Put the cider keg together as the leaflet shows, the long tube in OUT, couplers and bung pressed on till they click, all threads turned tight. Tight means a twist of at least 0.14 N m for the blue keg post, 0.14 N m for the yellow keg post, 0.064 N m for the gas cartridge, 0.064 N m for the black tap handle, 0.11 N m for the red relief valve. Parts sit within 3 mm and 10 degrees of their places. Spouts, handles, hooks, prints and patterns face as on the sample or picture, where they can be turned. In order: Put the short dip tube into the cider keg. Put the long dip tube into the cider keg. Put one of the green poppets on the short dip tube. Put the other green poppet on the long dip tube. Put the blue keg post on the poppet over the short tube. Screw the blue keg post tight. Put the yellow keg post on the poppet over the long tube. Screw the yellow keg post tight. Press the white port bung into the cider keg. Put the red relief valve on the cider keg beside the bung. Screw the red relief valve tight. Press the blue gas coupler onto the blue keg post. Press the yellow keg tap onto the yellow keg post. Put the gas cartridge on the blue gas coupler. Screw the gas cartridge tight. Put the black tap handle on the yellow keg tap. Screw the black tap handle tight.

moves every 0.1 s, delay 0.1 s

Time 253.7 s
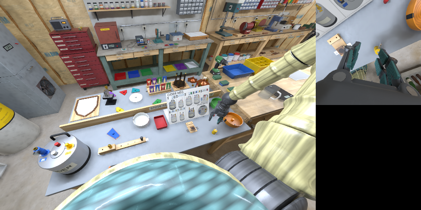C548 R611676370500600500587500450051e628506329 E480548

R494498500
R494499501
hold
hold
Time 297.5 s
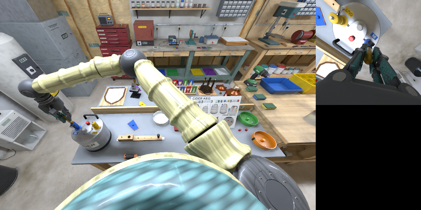C547 R356635346500600500403500475018e474552360 E480548

R500500500500551500500
R500500500500551500500e498490496
R500500500500550500500e499493497
R500500500500551500500
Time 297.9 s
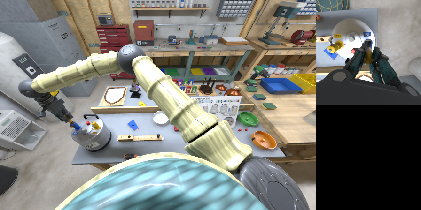C547 R356635346500600500413500550018e473548358 E480548

R500500500500551500500e497487494
R501500499500551500500
R501500499500551501500e498487495
R500500500500551500500
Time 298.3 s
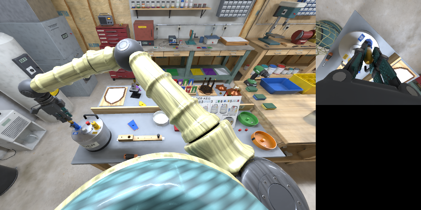C547 R356635346500600500464500593018e472544356 E480548

R500500500500552500500e496489493
R500500499500552500500
R500500499500553500500e496484490
R501500500500554500500
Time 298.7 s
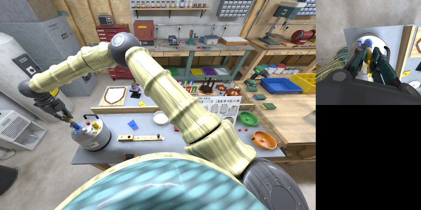C547 R356635346500600500542500591018e470538353 E480548

R501500500500554501500e495483489
R500500499500553500500
R500500499500550500500e494486488
R500500499500542500500
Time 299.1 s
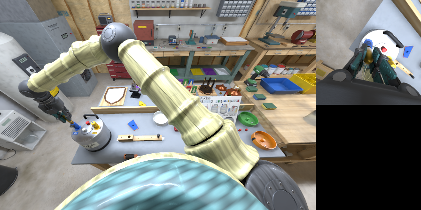C547 R356635346500600500595500532018e467531347 E480548

R501500500500533500500
R500500500500525500500
R500500499500517500505e498496496
R501499500500509500500
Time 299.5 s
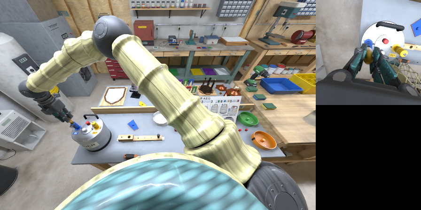C547 R356635347500600500599500487019e465526343 E480548

R501499500
hold
hold
hold
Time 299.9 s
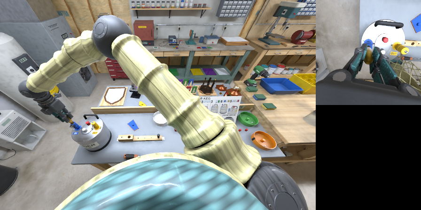C547 R356635346500600500598500482018e465526343 E480548

hold
R500499499500509500500
R500499499500520500500
R500499499500527500500e500498498
R500500499500530500500e502503503
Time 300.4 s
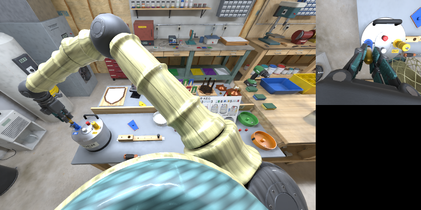C548 R356635346500600500595500468018e464524341 E480548

R501500500500526501500
R501500500500520501500
R500500499500512500500
hold
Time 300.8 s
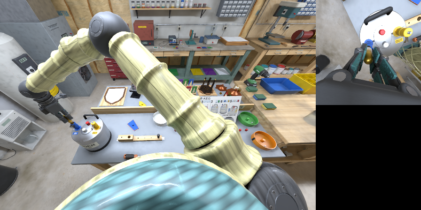C547 R356635346500600501575501434018e464523340 E480548

hold
R501500500500510500490e499500499
R500500499500519500500
R500500499500519500500e500499499
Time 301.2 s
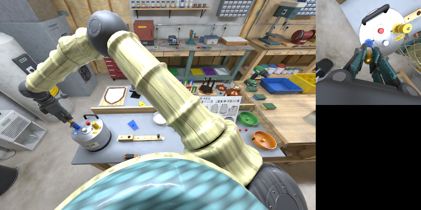C548 R356635346500600500570500428018e464523340 E480548

R500500499500515500500e503504505
R501500500500509500500
hold
hold
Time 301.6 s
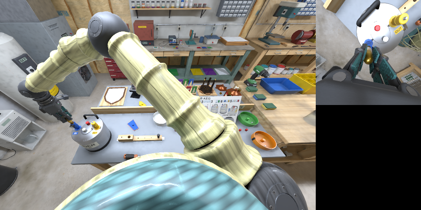C548 R356635346500600500555500416017e464524340 E480548

R500500499500502500516
hold
hold
hold
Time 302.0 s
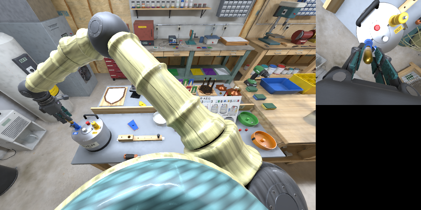C548 R356635346500600500553500415034e464524340 E480548

hold
hold
R501485500500498500500e506494502
R502469500500495500511e510487502
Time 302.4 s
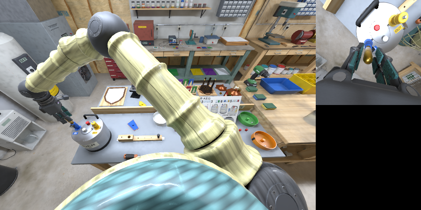C547 R356635346500600500553500415034e464524340 E480548

R507460500500491500500e516481503
R515460500500487500500
R528476500500484500500
R540495501500482500500e535484518
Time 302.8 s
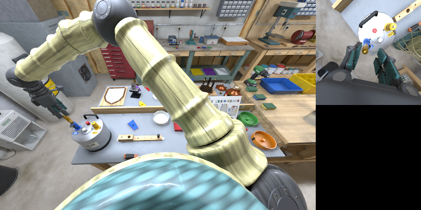C547 R361618347500600501566501425045e471516342 E480548

R544508501499481500500e536492522
R544512501499481499500e534495521
R542516500500481499500e531498520
R540519500500481499500e530501519
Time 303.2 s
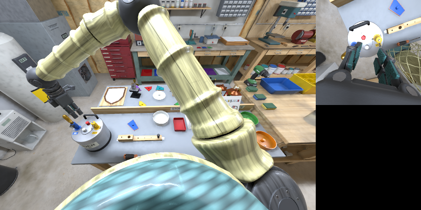C548 R380622346500600500585501447045e486510350 E480548

R540521500500481499500e529504518
R541522500500481499500e529505518
R540521501500481500500
R540521501500481500500
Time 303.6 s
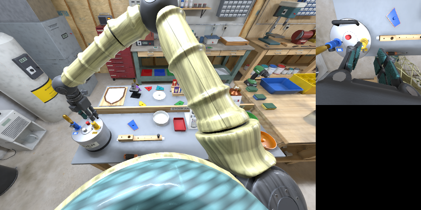C548 R400632347499600501598501478045e502511360 E480548

R540521500500481499500e528507515
R540521500500481499500e528510516
R540522501499481499500e527509514
R541522501500482499500e527508512
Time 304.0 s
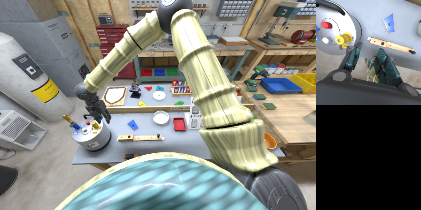C548 R418642347500600500600500508045e515514366 E480548

R540521500500482500500e527509512
R540521500500481500500e527508511
R540522500500481499500e526509510
R540522500500481499500e526510509
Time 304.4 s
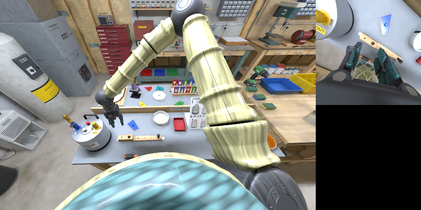C547 R434650347499600500595501532045e524517370 E480548

R540521501500481499500e528509509
R540521500500481499500e526509508
R540521500500482500500e526509506
R540521500500482500500e525509505
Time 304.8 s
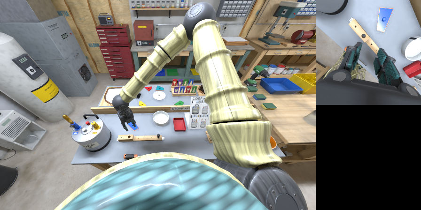C547 R452660347500600500581500559045e536522374 E480548

R540522500500481499500e524508505
R540521500501481499500e525509505
R540521501501481500500e526510504
R540521501500481500500e526509503
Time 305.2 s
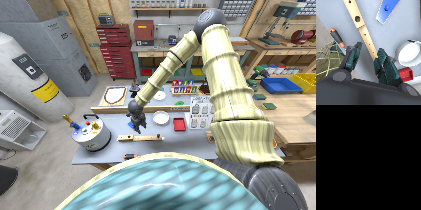C547 R472671347499600500558500582045e551527377 E480548

R540521500500482499500e523508502
R539521500500482499500e522508501
R537520500500482499500e521508501
R535518500500484500500
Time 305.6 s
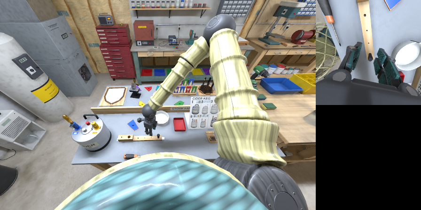C547 R488679347500600500536500593045e560529377 E480548

R528515500501487500500
R520511500501490499500
R510505500500495499500
hold
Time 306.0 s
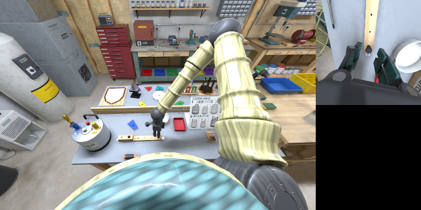C548 R499685347500600500518500598045e566532377 E480548

hold
hold
R501511501
R502522501
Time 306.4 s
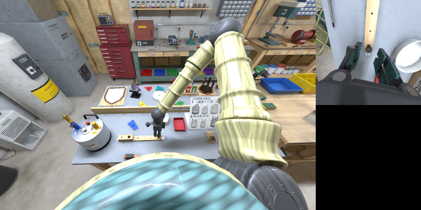C547 R499687348500600500518500598045e566534378 E480548

R502527501
R501527501
R500523501
R500517500500500500472e500520504
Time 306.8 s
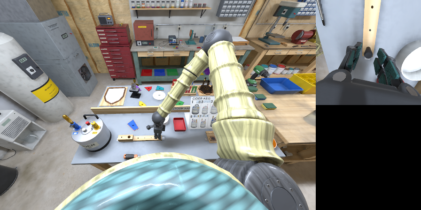C548 R500698348500600500518500598045e564544381 E480548

R500510499e503511503
R500504500
hold
hold
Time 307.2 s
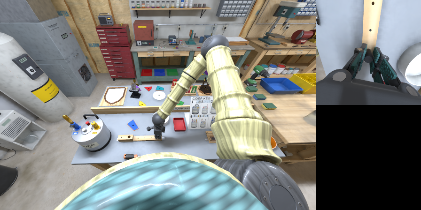C547 R500701348500600500518500598020e564547382 E480548

hold
R500500500501500500496
hold
R500500500500500500500
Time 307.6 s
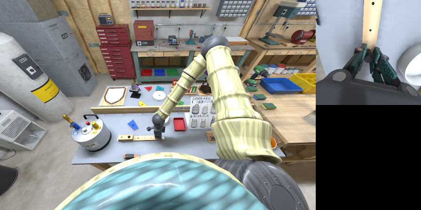C547 R500701348500600500518500598019e564547382 E480548

hold
hold
R499487500500497500500
R498472500500493500500
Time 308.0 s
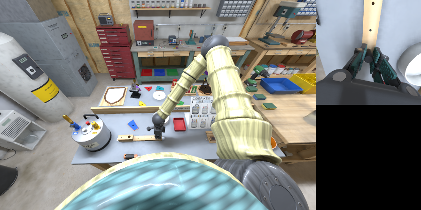C548 R500701348500600500517500599019e564547382 E480548

R492462498500489500500
R483459497500486500500
R472465498500483499500e471462489
R465474498500482499500e464472491
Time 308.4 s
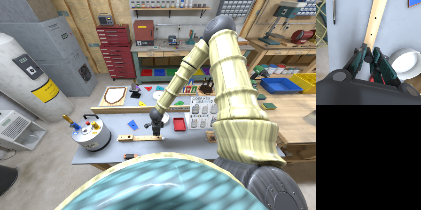C547 R495684348500600500499500600019e560530378 E480548

R462479498500482500500e462476491
R461478498500482500500e466479490
R461477497500482500500
R463478497500482501500
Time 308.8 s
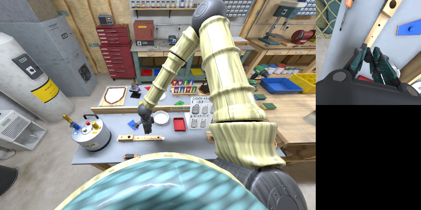C547 R478674347501600500471500596019e544519373 E480548

R463479498500481501500e481489493
R462479498500481500500e484493495
R462478498500482500500e485495496
R462478497500482500500e486496496
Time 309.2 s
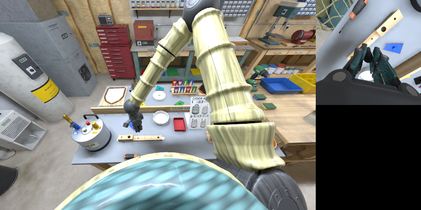C548 R461665346500600500445500584019e534513370 E480548

R462478497500482501500e487498497
R462479498500482501500e488500498
R462478499500482500500e487501498
R462478498500482500500e486503498
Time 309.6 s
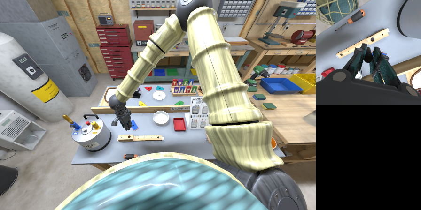C547 R444655345500600500424500565019e528512368 E480548

R462478497500482500500e485503499
R463479497500482500500e485504499
R462479497500482501500e484505498
R462479497500482501500e483505498
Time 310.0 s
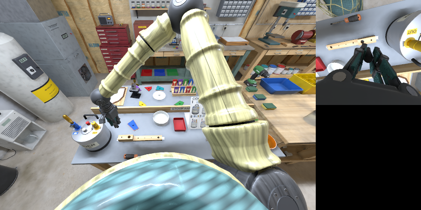C547 R428645344501600500409501541019e521514367 E480548

R463478498501482500500e482505498
R463479498501482500500
R462481497500482500500
R461483497500482501500
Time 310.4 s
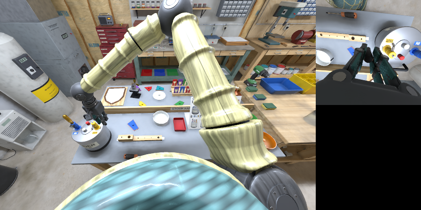C547 R411636343500600500401500515019e513516366 E480548

R463488498500483501500e478512498
R466493498500484500500e478515499
R473498499500487500500
R480501499501491501500
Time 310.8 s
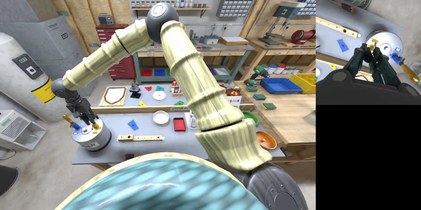C548 R395631342501600500401501489019e503521365 E480548

R489502499
R497501499500499500500
hold
hold
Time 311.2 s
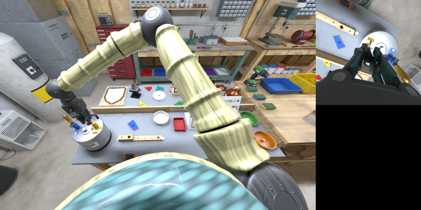C547 R391632342500600500401500483019e498523364 E480548

hold
hold
R499501506
R498503513
R498504513
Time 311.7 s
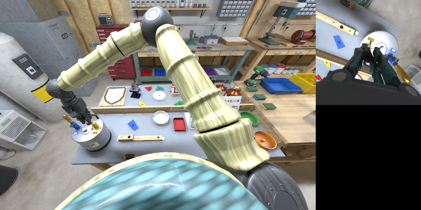C547 R391632343500600500401500483019e498524364 E480548

R498503509
R499503504
R500504500
hold
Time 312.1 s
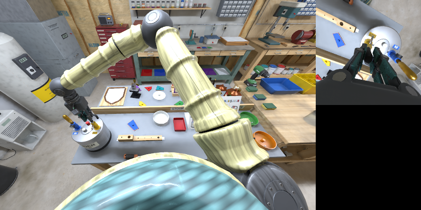C547 R390634347500600500401500483019e498525365 E480548

hold
hold
R500501500500494500500e502506503
R500502500500488500500
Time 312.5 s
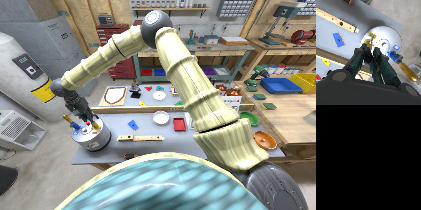C548 R390635347500600500401500483019e498526365 E480548

R500503501500485500500
R500502501500484500500
R500504500500490500500
R500506499
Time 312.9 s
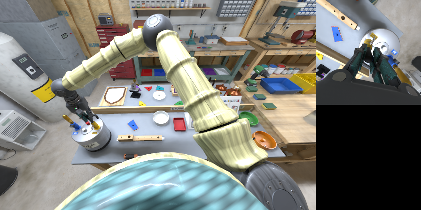C547 R390635347500600500407500463019e499529367 E480548

R500505500501499500500
hold
hold
R500501500499522500500e498496498
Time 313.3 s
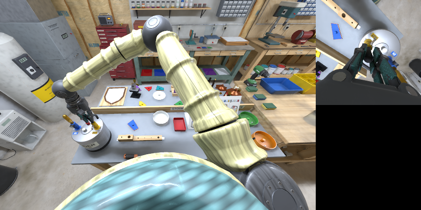C547 R390637347500600500409500459019e498529367 E480548

R500501500499544500500e495488493
R500501499500552500500
R500501499500552500500e492481487
R500501499500552500500
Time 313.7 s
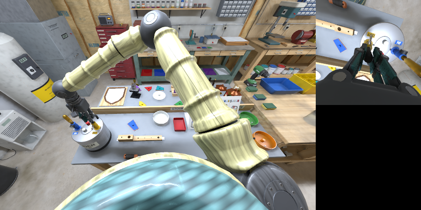C547 R390637347500600500401500511019e496524364 E480548

R500501500499552500500e491481485
R500501500500552500500
R500501499500551500500e488480482
R500501499500551500500
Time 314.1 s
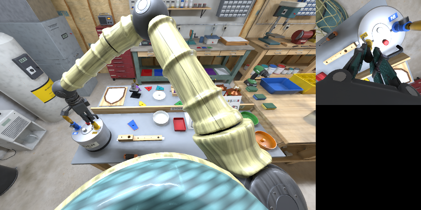C548 R390637347500600500439500579019e492515357 E480548

R500501500499552500500
R500501500500552500500e486481477
R500501499500551500500
R500501499500552500500
